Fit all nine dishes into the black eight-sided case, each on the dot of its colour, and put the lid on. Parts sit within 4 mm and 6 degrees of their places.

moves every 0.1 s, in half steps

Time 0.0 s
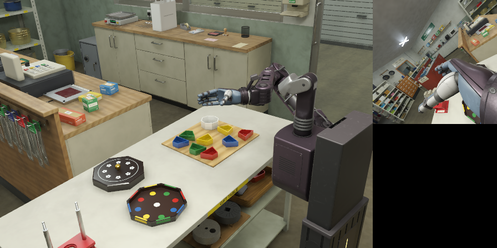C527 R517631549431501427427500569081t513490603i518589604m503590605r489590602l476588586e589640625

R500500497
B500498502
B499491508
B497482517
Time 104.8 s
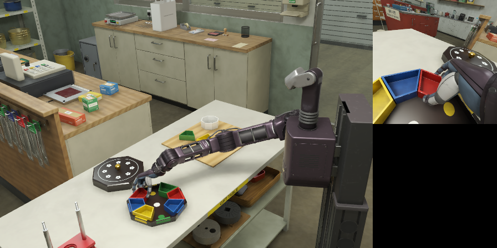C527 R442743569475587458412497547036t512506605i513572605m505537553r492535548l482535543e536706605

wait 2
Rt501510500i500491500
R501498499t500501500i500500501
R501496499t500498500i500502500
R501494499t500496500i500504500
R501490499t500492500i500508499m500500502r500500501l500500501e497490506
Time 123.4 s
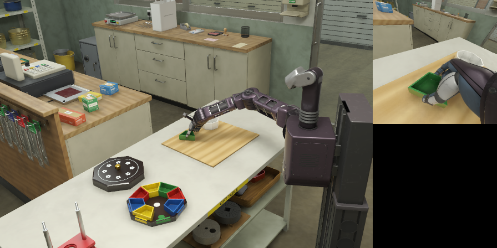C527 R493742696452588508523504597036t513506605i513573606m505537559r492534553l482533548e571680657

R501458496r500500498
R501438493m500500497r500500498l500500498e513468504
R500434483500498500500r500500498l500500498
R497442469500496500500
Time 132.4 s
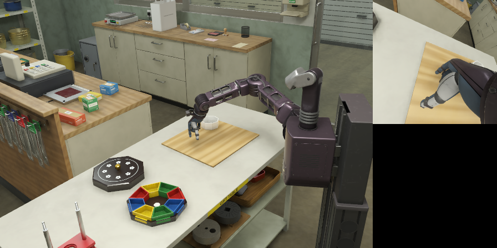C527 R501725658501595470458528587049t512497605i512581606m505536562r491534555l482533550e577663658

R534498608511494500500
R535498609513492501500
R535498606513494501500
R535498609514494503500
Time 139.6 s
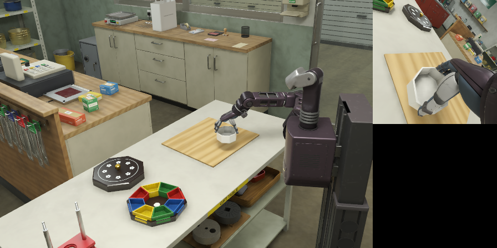C527 R542725660498600501402497519081t512485601i517591603m503590605r489590602l477582589e632687660

R516508439499478499500
R510508453499484499500
R507508465499488499500
R504504482
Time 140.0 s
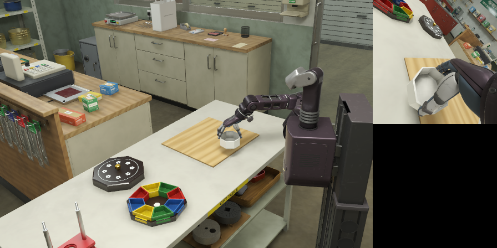C527 R544726650498600501400498507081t512485601i517591603m503590605r489590602l477582589e634689659

hold
R500500497
hold
hold
Rt499514503i500491503m501492501r500495501
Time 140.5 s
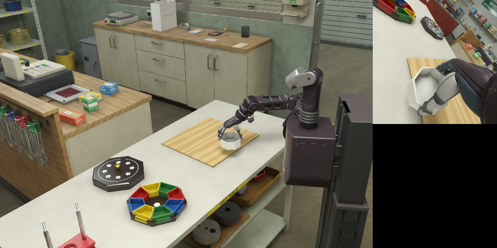C527 R545727649498600500400498506081t512485601i517591603m503590605r489590602l477582589e634689659

hold
R497498500
hold
hold
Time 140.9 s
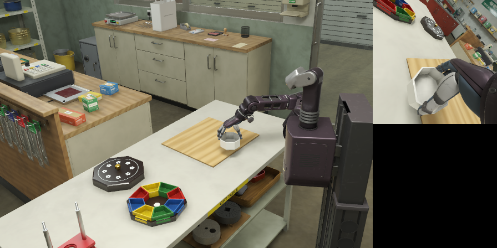C527 R544727650498600500400498506081t513486602i518591603m503590605r489590602l477582589e634689659

hold
B502503502
B507513510
B514527520
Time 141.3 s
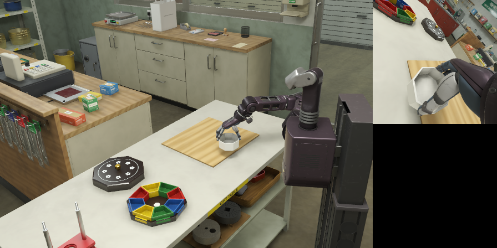C527 R541727646498600500400498504081t513486602i518591603m503590605r489590602l477582589e631689658

B519540528
B523549534
B525552537
B524550536
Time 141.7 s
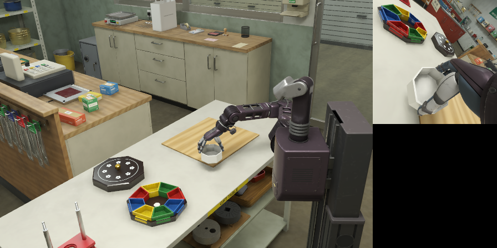C527 R516727618498600500400498494081t513486602i518591603m503590605r489590602l477582589e608689641

B521543531
B516533524
Rt497513502i500491503r500494502 B510520515
B505508507
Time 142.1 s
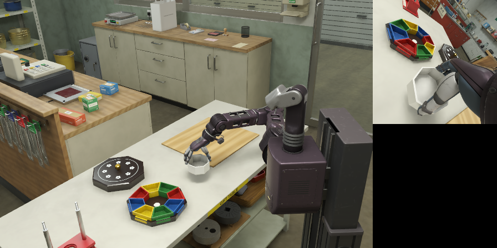C527 R503727600498600500401498488081t513486602i518592603m503590605r489590602l477582589e591689627

B509507508
B520515517
B533527527
B541534534
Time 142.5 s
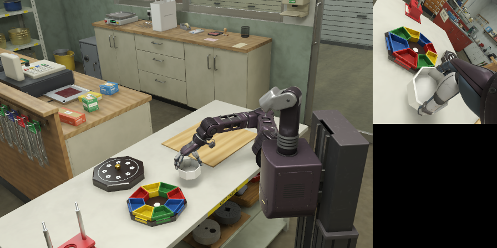C527 R489727588498600500402498482081t513487601i518592603m503590605r489590602l477582589e577689621

B544537537
B543536537
B538532533
B530525526
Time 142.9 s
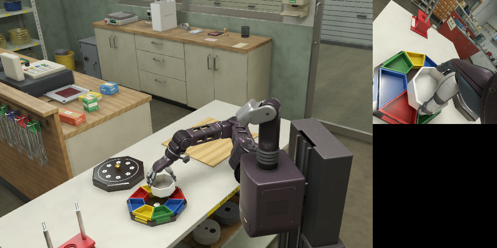C527 R466727564498600500404498473081t513487601i518592603m503590605r489590602l477582589e548689603

B518515516
hold
hold
Rt496512502i500492503m501491501r501494502
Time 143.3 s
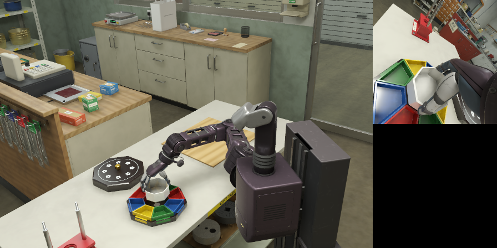C527 R460727557498600500405498470081t513487601i518592603m503590605r489590602l477582589e541689598

hold
hold
hold
hold
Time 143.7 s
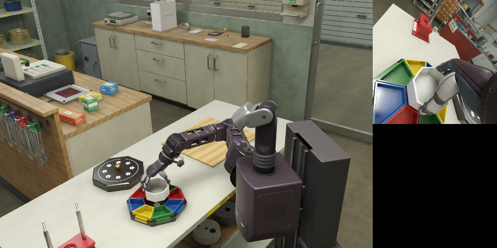C527 R460727557498600500405498470081t512486601i518592603m504590605r490590602l477582589e541689598

hold
R498504501498500501500
R495508502495502502500
R493510503492502501500
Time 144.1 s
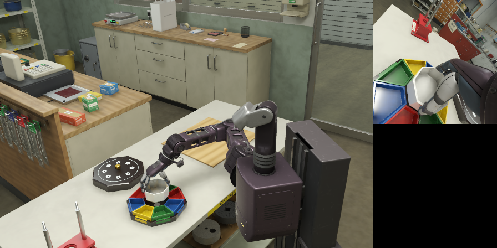C527 R460728558497600497404496471081t512486601i518592603m504590605r490590602l477582589e541689598

R493510503494502501500
R496516500t498512503i499492503
R499520498498500501500
R501518497
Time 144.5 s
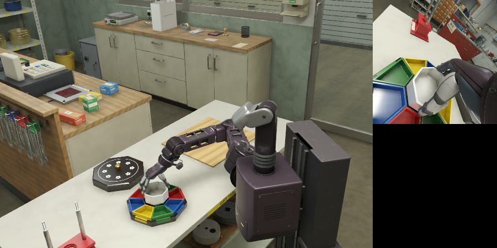C527 R459732558497600494404496471081t512485601i518591604m504589605r490590603l477582589e542689598

R501516497
R499516498
R499518498t499514503i499494502m500492501r500495501
R501522497
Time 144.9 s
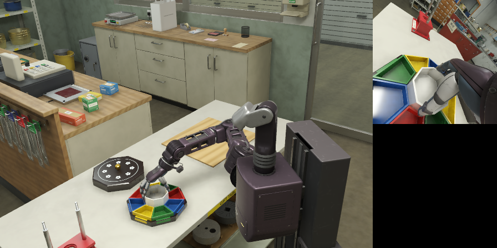C527 R459736558497600494404495471081t512486601i518591603m504590605r489590603l477582589e542689598

R501524497
R499522498
R499518498
hold
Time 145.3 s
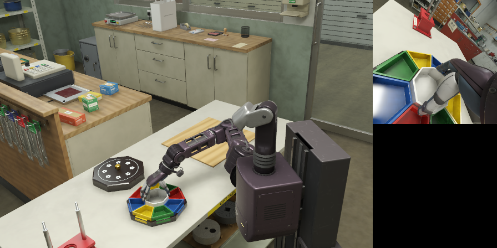C527 R459740558497600494404495471081t513486601i517591603m503590605r489590602l477582589e541689598

R501502497
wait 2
Rt499507502i500496502m500496501r500497501
R501498497t500499500i500501500m500499500r500499500l500501500
R501496497t500498499i500502499m500502499r500502499l500502499
R501494497t499496497i500505497m500504497r500504498l500503498
R499490498t500494496i500511493m500512492r500511493l500511493
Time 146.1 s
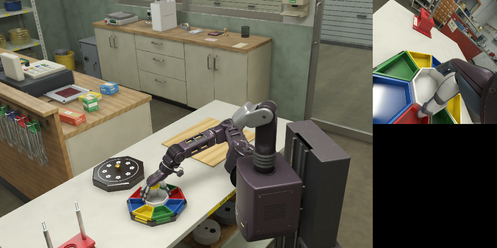C527 R459740558497600494404495471081t513483600i517592603m503591605r489591602l477583588e541689598

R499482498t500490493i500513491m500510493r500513491l499518487
R499458498t499493496m500510494
R501440497t500497497i501507494
R501456497i500501498l499503497
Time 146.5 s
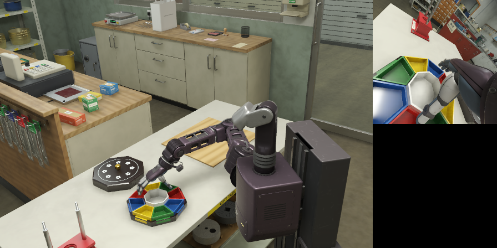C527 R459732558497600494404495471081t512474594i517605595m503604597r489604593l476599576e542688598

R501482497
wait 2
R499500498
Rt500501501i501498502m501499500r500499501
Rt500505505i502494506m501495503r500483505l500495505
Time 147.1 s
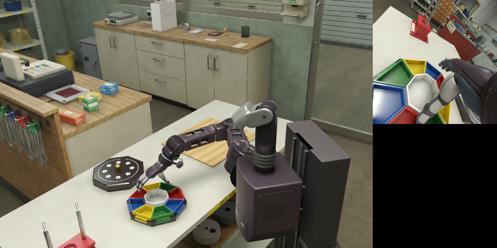C527 R459730558497600494404495471081t513475594i517604595m503605596r489605593l475601575e542688598

Rt501510507i502489508m502490506r501446498l502468514
Rt498513507i502487507m502487508r502434475l506440502
Rt501510505i501490505m501489506r502450461l506439474
Rt501506503r501481467l504464464
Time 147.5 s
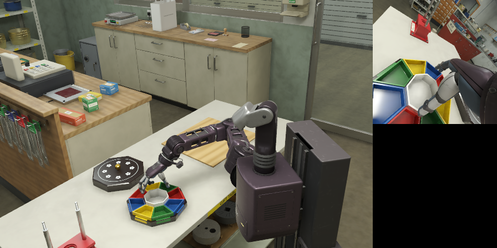C527 R459730558497600494404495471081t512487602i520591603m505592604r491538574l481543579e542688598

Rt501503501r501496483
Rl501499492
R499498498t499506501i500495501m500493500r501499497l501500495
R494490505502500504500t500514501i500488501m500487500
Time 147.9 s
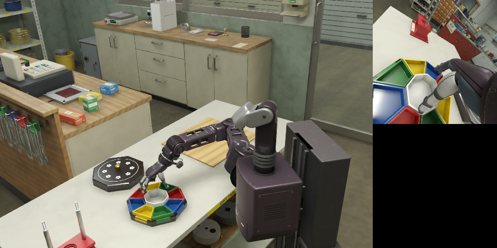C527 R459730558497600494404495471081t513490603i520588605m505588605r492534557l482532553e542688598

R486482513504502509500t500513501i500487500m500487500r500500499
R479486522506504517500i500488500m500487500
R471494533509504525500t500507500i500488500m500488500e514512498
R462500543513506529500t500506499i500494500m500495500e512516497
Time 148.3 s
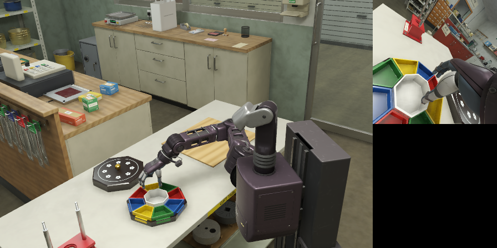C527 R454727563486599498405486473054t513505606i520572605m505571605r492534556l482532550e543689598

R456500548518508531500t500502498i500495500m500496500e505514498
R452500550520510530500t500498500e497512497
R450500549524510529500t500503500i500495500m500495500r500500499
R450502551526512524500t500504500i500499500m500499500r500501500
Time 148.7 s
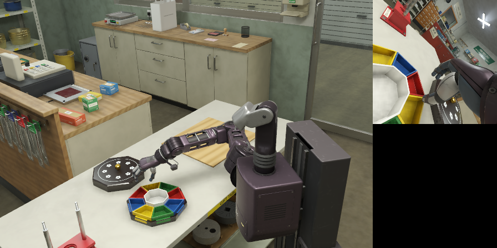C527 R444727574466593513408470476047t513507605i520566605m505567605r492534555l482532550e543692598

R450502551527512516500t500504500r500501500
R449500551528512509500t500501500i500501500m500501500r500500501e458474504
R448498550528512505500t500502500i500501500e444458503
R445500549528514499500e439454501
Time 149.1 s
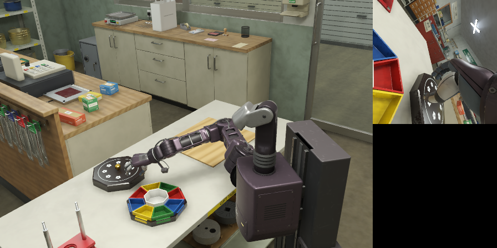C527 R433727585461586533409467477043t513510605i520566605m505566605r492534556l482533550e535687598

R445500549526514495500
R445500549526512489500r500500499
R446500550523510483500
R445500553521510478500
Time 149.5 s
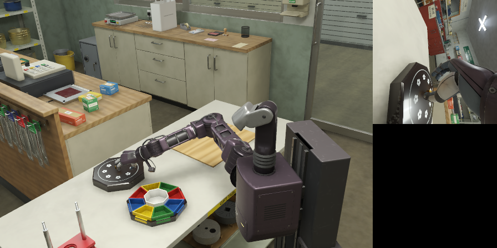C527 R422728597470581551405478480042t513512605i520566605m505566605r492534555l482532550e520680596

R446502550517510475500
R453504543512508477500
R463508534509506481500
R474510525507504486500
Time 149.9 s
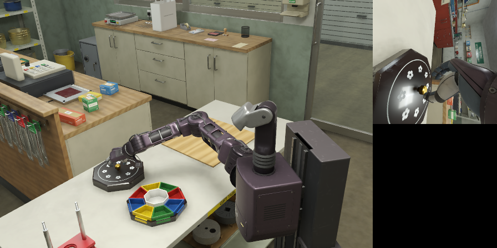C527 R413729607487579560401495484042t513512605i520566605m505566605r492534555l482532550e506676591

R485510515504502489500
R494504507
R498500501
hold
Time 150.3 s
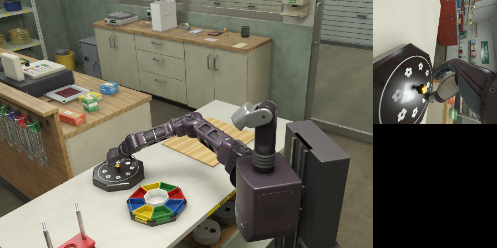C527 R411730609491579561401500485042t513512605i520566605m505566605r492534555l482532550e501675588

hold
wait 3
R504498498
hold
R504498498
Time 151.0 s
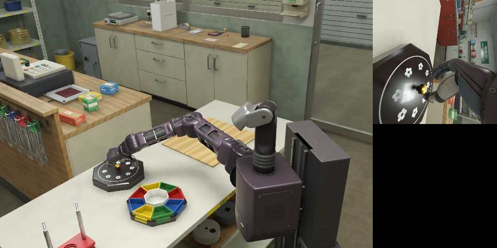C527 R411730609491579561401500485042t513512605i520566605m505566605r492534555l482532550e501675588

hold
hold
R500516511
R502532523
R499538527
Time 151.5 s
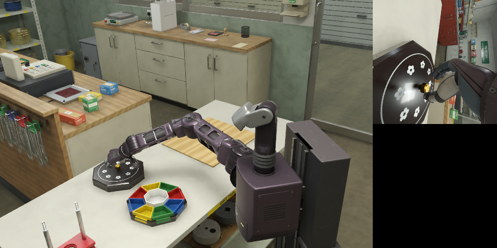C527 R411734612491579561401500485042t513512605i520566605m505566605r492534555l482532550e501676588

R497532523
R499524518
R501518513
R501508506
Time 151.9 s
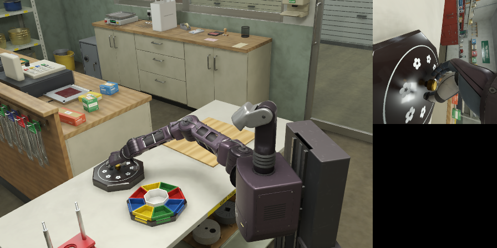C527 R410739616491579561401500485042t513512605i520566605m505566605r492534555l482532550e498678587

hold
hold
hold
Rt500512500i500488500m500488500
hold
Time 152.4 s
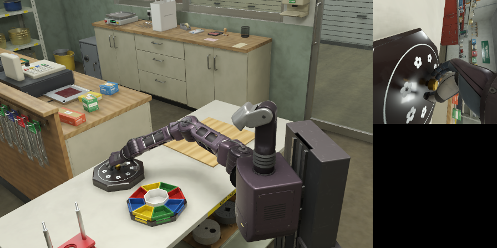C527 R410740616491579561401500485038t513514605i520564605m505564605r492534555l482532550e498678586

Rt500512500i500488500m500488500
Rt500502500i500498500m500499500
Rt500507498i499497499m500498499r500500499l500500499
Rt501514495i499494498m500495497r500500497l500500498
Rt501517494i499492497m500492496
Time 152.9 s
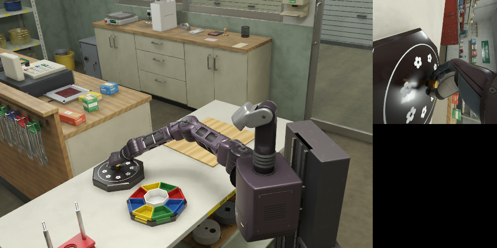C527 R410740616491579561401500485022t513522605i520556606m505556605r492534555l482532549e498678586

Rl501500498
R501492497t501517495i499490497m500491497r500500498l501501498
R501480497r500500498
R503462497r500500498l500500498e513498510
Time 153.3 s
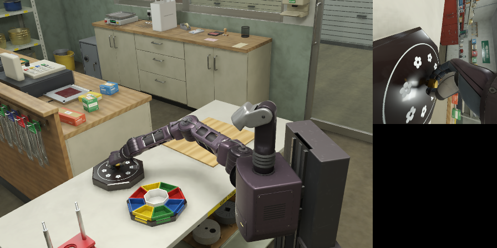C527 R410738616491579561401500485020t513523604i521555605m506555605r492534551l483533546e499678587

R504446494
R509434490500498500500r500500498l500500498
R512424484500494500500
R525432472500488500500
